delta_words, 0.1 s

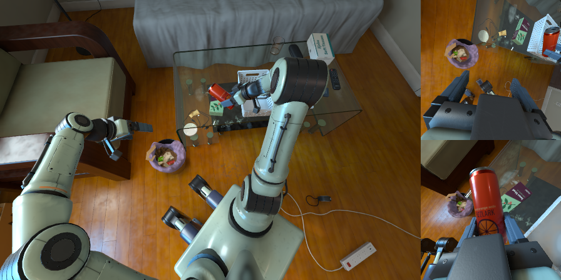R 84 687 490, -55 79 27, 56 11 82, 56. L -276 598 277, 37 86 35, 90 -43 11, 94. Camera 1339, 0 93 38, 100 0 0

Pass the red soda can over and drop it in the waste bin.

R left 40 up 7 near 27 ccw 11 tipleft 3 close 2 L right 7 down 2 away 14 tipaway 7 cw 10 tipright 3
